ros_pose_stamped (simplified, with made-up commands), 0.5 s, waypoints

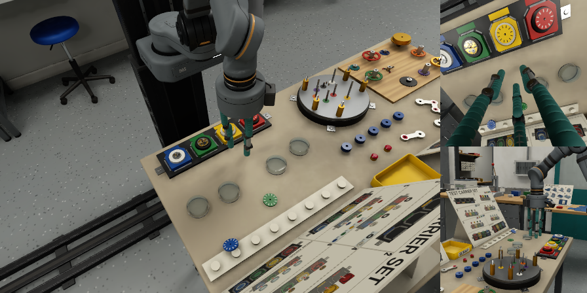R 512 -32 60, -2 1 -100, -41 91 1, 40. Base. Camera 907 -279 616, -58 27 -77, 51 86 -8
pose: {position: {x: 0.5118, y: -0.0323, z: 0.0603}, orientation: {x: 0.208, y: -0.978, z: -0.005, w: 0.009}}
gripper: {position: 0.0398}
base: {forward: 0.0000, left: 0.0000, turn_left: 0.000}

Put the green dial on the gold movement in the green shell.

pose: {position: {x: 0.6424, y: -0.0473, z: 0.0425}, orientation: {x: 0.216, y: -0.976, z: -0.003, w: 0.003}}
gripper: {position: 0.0428}
base: {forward: 0.0000, left: 0.0002, turn_left: 0.000}
